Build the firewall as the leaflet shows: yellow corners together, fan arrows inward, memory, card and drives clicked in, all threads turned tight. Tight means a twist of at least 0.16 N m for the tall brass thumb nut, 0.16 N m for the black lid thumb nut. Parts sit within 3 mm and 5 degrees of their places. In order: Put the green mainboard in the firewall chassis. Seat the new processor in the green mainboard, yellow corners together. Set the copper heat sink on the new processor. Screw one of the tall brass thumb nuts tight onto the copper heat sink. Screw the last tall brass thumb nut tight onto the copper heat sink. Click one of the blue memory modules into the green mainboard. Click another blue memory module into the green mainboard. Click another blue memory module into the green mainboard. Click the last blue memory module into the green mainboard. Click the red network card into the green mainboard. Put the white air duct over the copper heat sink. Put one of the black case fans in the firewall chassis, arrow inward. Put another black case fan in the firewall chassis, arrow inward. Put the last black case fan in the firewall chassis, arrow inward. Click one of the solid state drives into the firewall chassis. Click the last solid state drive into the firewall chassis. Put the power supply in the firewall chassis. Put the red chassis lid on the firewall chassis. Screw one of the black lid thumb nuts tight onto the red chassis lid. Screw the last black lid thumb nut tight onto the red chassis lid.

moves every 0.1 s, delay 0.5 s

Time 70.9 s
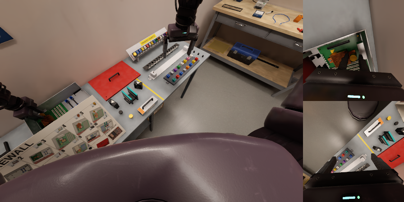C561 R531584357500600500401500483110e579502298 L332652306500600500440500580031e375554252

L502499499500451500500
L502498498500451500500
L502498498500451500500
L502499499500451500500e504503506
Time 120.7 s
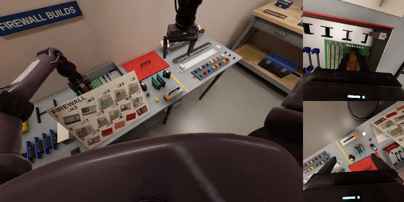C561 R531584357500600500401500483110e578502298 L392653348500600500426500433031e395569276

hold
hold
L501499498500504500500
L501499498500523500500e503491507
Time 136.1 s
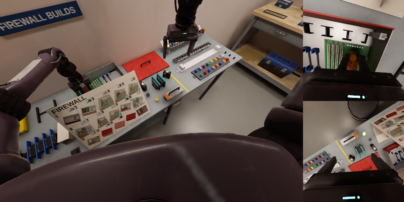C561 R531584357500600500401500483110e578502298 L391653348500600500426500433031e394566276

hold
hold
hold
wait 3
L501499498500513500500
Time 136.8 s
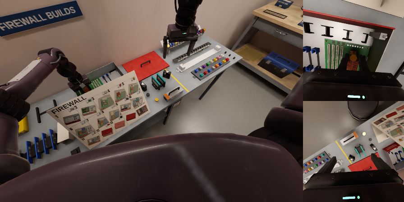C561 R531584357500600500401500483110e578502298 L391653348500600501426500433021e394566276

L501499498500535500500
L501499498499549500500
L501499498499553500500
L501498498500555500500
L501498498500555500500e503491505
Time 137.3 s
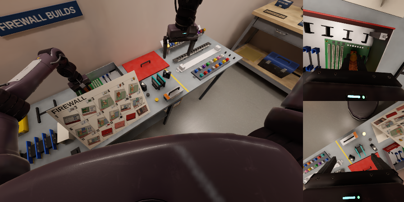C561 R531584357500600500401500483110e578502298 L391653348500600501421500439020e394566276

L501498498500554500500
L501498498500554500500e504486506
L501498498500555501500
L501498498500555501500
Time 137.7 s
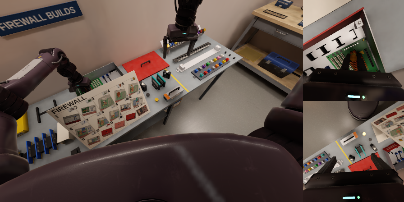C561 R531584357500600500401500483110e578502298 L391653348500600500401500512020e394564277

L501498498500554501500
L501498498500554500500
L501498498500554500500
L501498498500555500500
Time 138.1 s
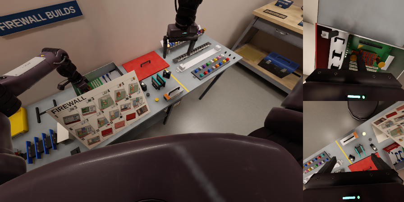C561 R531584357500600500401500483110e578502298 L392652348500600500442500581020e393558278

L501498498500555500500
L501498498500554500500
L501498498500554500500
L501498498500555500500
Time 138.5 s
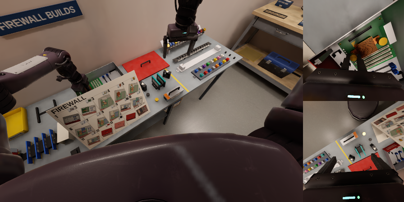C561 R531584357500600500401500483110e578502298 L392652348500600500520500598020e394554279

L501498498500555500500
L501498498500554500500e506497505
L501498498500554500500e504501505
L501498498500554500500e504503504
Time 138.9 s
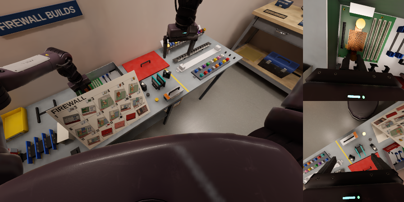C561 R531584357500600500401500483110e578502298 L392652348500600500580500560020e394552279

L501498498500554500500
L501498498500555500500e504501505
L501498498500555500500
L501498498500554500500
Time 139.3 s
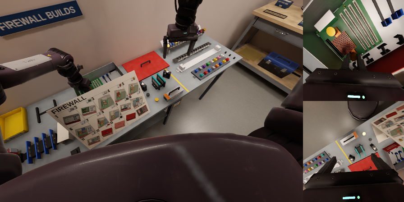C561 R531584357500600500401500483110e578502298 L392653348500600500596500472020e395548280

L501498498500542500500
L501498498500520500500
L501498498500505500500
hold
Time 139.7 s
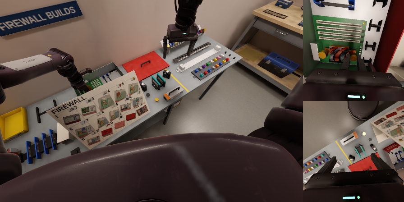C561 R531584357500600500401500483110e578502298 L392652348500600500544500410020e395547280

hold
L501498498500500500511
hold
hold
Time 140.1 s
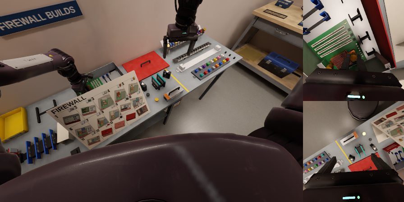C561 R531584357500600500401500483110e578502298 L392652348500600500507500400020e396545281

hold
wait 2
L501499499500488500500
L501499499500466500500
L501499498500450500500
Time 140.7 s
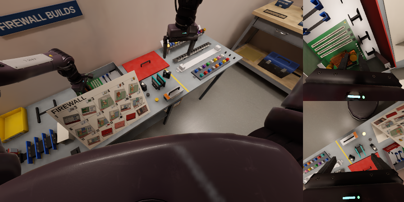C561 R531584357500600500401500483110e578502298 L392652348500600500507500400031e396545281

L501499498500446500500
L500499498500446500500
L500499498500445501500
L501499498500445501500
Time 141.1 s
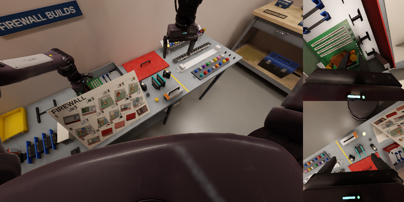C561 R531584357500600500401500483110e578502298 L392652348500600500514500401031e396545281

L501499499501446500500
L501499498501446500500
L501499498500446500500
L501499499500446500500
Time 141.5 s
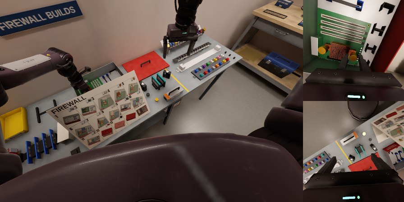C561 R531584357500600500401500483110e578502298 L391652348500600500586500448031e394551280

L501499499500446500500
L501499498500446500500
L501499498500445500500
L501499498500445500500e505503504
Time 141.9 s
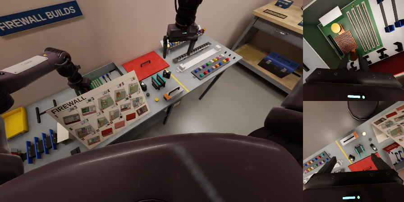C561 R531584357500600500401500483110e578502298 L392652348500600500596500528031e393556278

L501499498500446500500
L501498499501446500500e504499505
L501499498500446500500
L501498499500446500500e505501505
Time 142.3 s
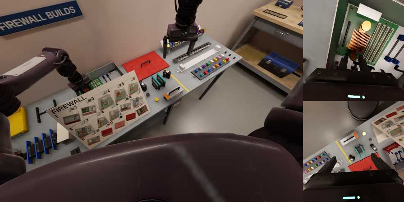C561 R531584357500600500401500483110e578502298 L391652348500600500544500590031e393560277

L502500498500445500500e504501505
L501498499500445500500
L501498498500446500500e505504504
L501500498500446500500
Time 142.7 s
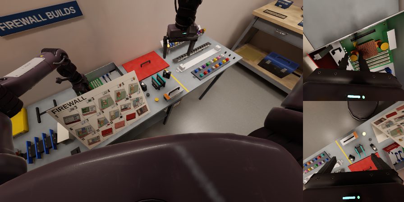C561 R531585357500600500401500483110e578502298 L391653348500600500464500593031e393561277

L501499499500445500500
L501500498500445500500
L501499498500446500500
L501499497500458500500
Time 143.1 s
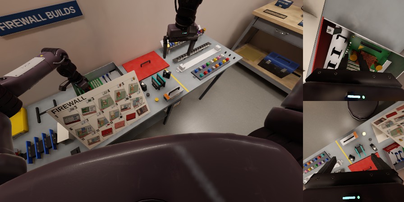C561 R531584357500600500401500483110e578502298 L391652348500600500407500536031e393561277

L501499498501480500500
hold
L501498499500500500500
L502498499500500500478
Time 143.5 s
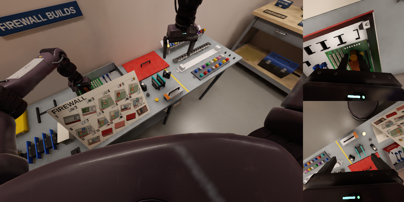C561 R531585357500600500401500483110e578502298 L391653348500600500410500456031e394565277

hold
L501499498
hold
hold
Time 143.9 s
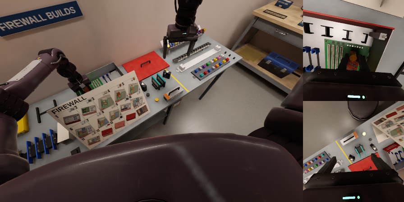C561 R531585357500600500401500483110e578502298 L391653348500600500426500433031e393565276

hold
hold
hold
L501499498500512500500
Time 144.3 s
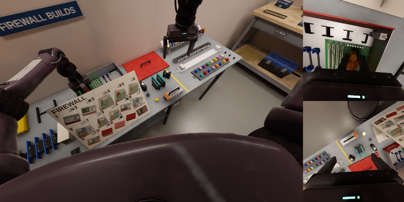C561 R531585357500600500401500483110e578502298 L392653348500600500426500433031e394565276

L501499498500534500500e504494507
L501499498500550500500
L501499498500554500500
L501499498500554501500e504491508
L501499498500555501500e504486508
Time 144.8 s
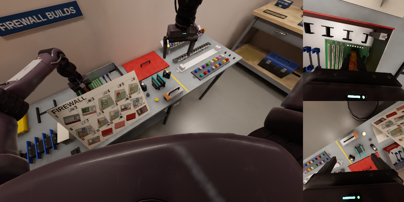C561 R531585357500600500401500483110e578502298 L392653348500600500424500434020e393565276

L501499498500555501500
L501499498500554501500
L501499498500554501500
L501499498500555501500
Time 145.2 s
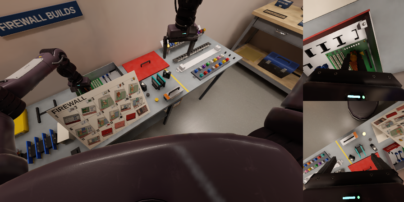C561 R531584357500600500401500483110e578502298 L391653348500600500400500501020e393561277

L501499498500555501500
L501499498500554501500
L501499498500554500500
L501499498500554500500
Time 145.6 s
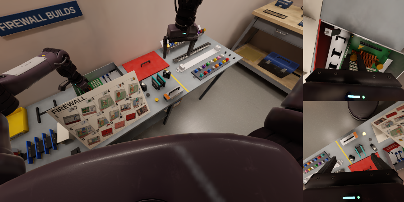C561 R531584357500600500401500483110e578502298 L391653348500600500426500567020e393557278

L501499498500555500500
L501499498500555500500e507490508
L501499498500554500500
L501499498500554500500e505499505
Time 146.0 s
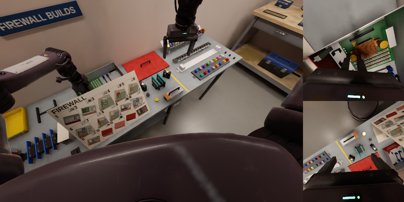C561 R531584357500600500401500483110e578502298 L392653348500600500510500600020e394553279

L501499498500554500500e504505502
L501499498500554500500
L501499498500555500500e505501504
L501499498500555500500e504504503
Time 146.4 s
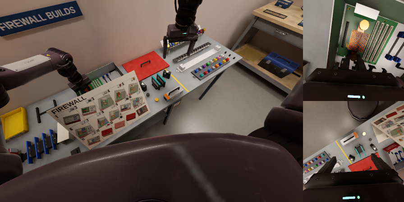C561 R531584357500600500401500483110e578502298 L391652348500600500580500560020e395548281

L501498498500555500500e503504503
L501498498500555500500e504503503
L501498498500555500500
L501498498500556500500
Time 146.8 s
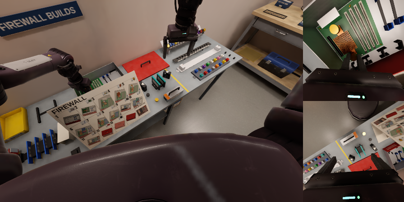C561 R531585357500600500401500483110e578502298 L392653348500600500598500482020e395548281

L502498498500544500500
L502499498500522500500
hold
hold
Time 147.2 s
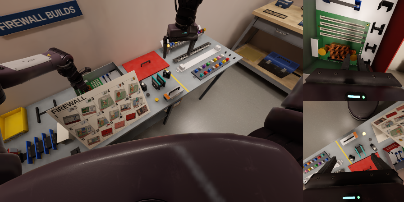C561 R531584357500600500401500483110e578502298 L392652348500600500554500416021e395548280

L502499498500508500500
L502499498500514500500
L501499498500511500500
hold
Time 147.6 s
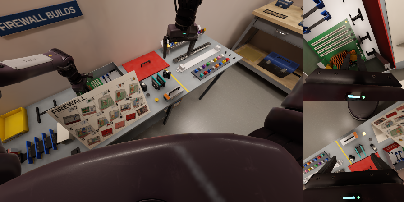C561 R531584357500600500401500483110e578502298 L391652348500600500508500400020e396546281

hold
L501499498500501500510
hold
hold
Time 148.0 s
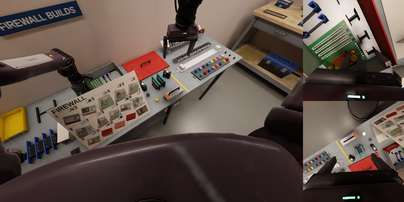C561 R531584357500600500401500483110e578502298 L392653348500600500496500400021e396545281

hold
hold
hold
L501497499
L501489499
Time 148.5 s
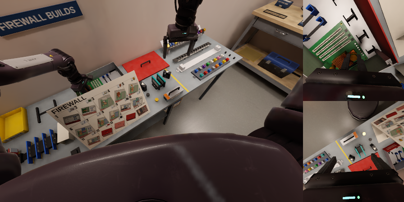C561 R531584357500600500401500483110e578502298 L392653348500600500494500400030e396545281

L500479498
L499469497500498500500
L497464494500495500487
L490470488500486500500
L482481481500476500500
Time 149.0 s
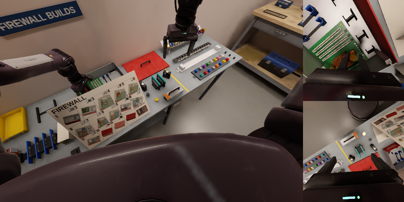C561 R531584357500600500401500483110e578502298 L392652348500600500494500400031e396544281

L476492475500468500500
L472498472500464500500
L470499471500462500500
L471499471500461500500
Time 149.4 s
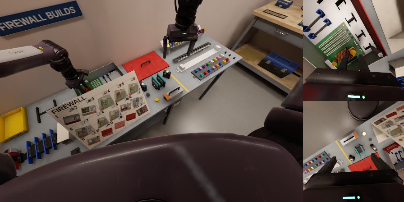C561 R531584357500600500401500483110e578502298 L390639347500600501500501400031e392536276

L472499471500461500500
L471499470500462500500
L471499470500462500500
L471499470499461500500
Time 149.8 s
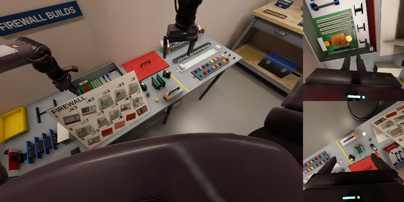C561 R531584357500600500401500483110e578502298 L379636336500600500548500412018e382537265

L472499471500461500500
L472499472500462500500
L475499474500466500500
L479499477500471500500
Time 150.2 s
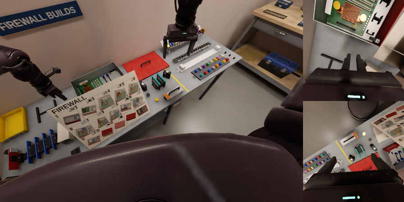C561 R531584357500600500401500483110e578502298 L366636324500600501589500454018e376540252

L485498484500479501500
L491498490500487501500
L497499495500494500500
hold
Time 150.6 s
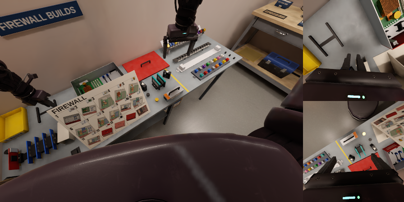C561 R531584357500600500401500483110e579502298 L353636312500600500599500510018e372543242

hold
hold
hold
hold
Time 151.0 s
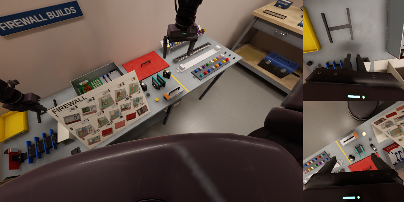C561 R531584357500600500401500483110e579502299 L347636306500600501593500538018e371544239

L502499500
hold
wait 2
B499496505
B497485519
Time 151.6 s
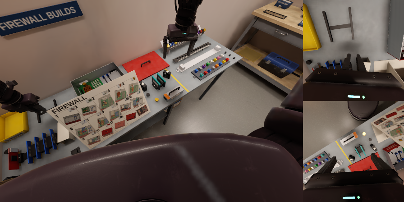C561 R531584357500600500401500483110e578502299 L347636306500600500593500538018e371544239

B494469538
B492457551
B491453555
B492458549
B494470536
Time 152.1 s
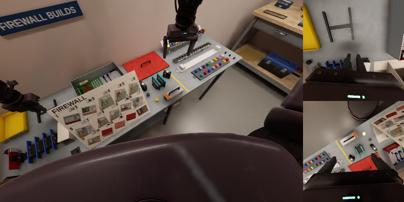C561 R531584357500600500401500483110e580502299 L347636306500600500593500538018e373544237

B498486518
hold
hold
hold
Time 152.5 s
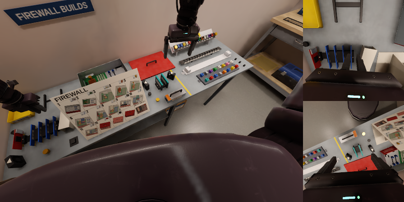C561 R532584357500600500401500483110e579502300 L347635306500600501593500538018e373544237

hold
hold
hold
hold
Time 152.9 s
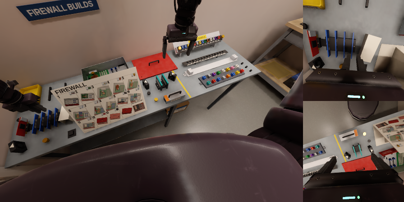C561 R530585358500600500401500483110e577502299 L346636306500600500593500538018e371544240

hold
hold
L500508499
L500517498
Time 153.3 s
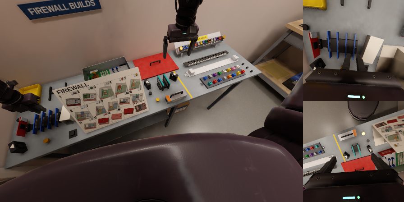C561 R532584357500600500401500483110e579502299 L347636306500600501593500538018e371544239

L501525499
L501528499
L501523499
R501500499 L501514499
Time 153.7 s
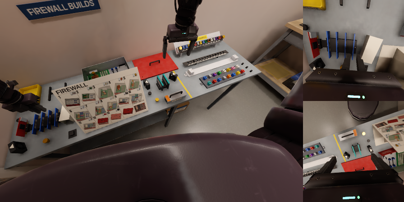C561 R531584357500600500401500483110e579502298 L347636306500600500593500538018e372545239

L501505499
hold
hold
hold
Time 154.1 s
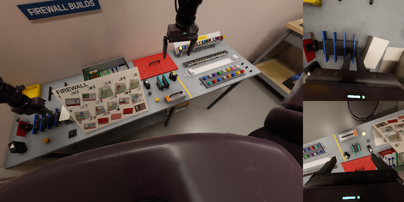C561 R531584357500600500401500483110e578502299 L346648306500600500593500538018e372548243

hold
hold
hold
L502499500
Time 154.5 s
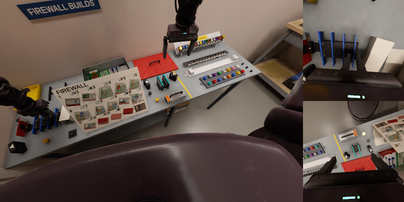C561 R531584357500600500401500483110e579502298 L346651306500600500593500538018e372549243

hold
hold
hold
L502507499
L503514499
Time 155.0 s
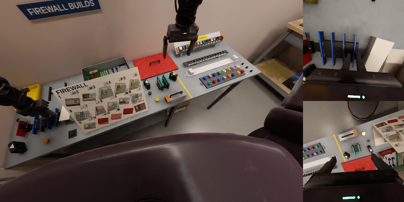C561 R531584357500600500401500483110e579502299 L346651306500600500593500538018e372549243

L502517500
L502515500499500500482
L502509499
hold
hold
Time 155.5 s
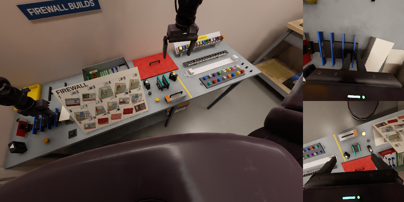C561 R531584357500600500401500483110e578502299 L347653306500600500593500538018e373550245

hold
hold
hold
hold
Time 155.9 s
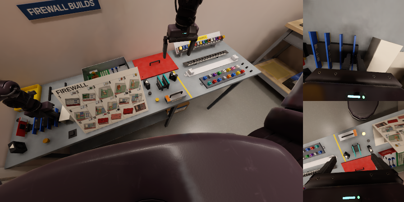C561 R531584357500600500401500483110e579502298 L347659307500600499593500538018e374552247

L502497499
L502492499
L501485499
L501476499
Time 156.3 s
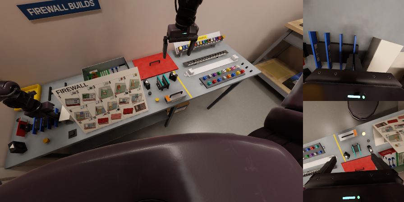C561 R531584357500600500401500483110e579502299 L347659307500600499593500538004e373552247

L501469499
L502462499
L502459499
L502460499500497500500
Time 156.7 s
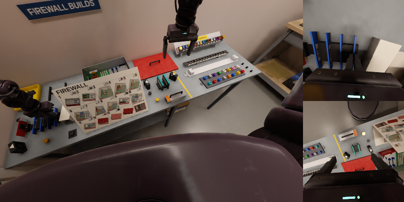C561 R531584357500600500401500483110e579502298 L347656306500600499593500538003e373550246

L503465501500492500500
L505476505500483500500e502491506
L507487508500474500500
L508494510500468500500
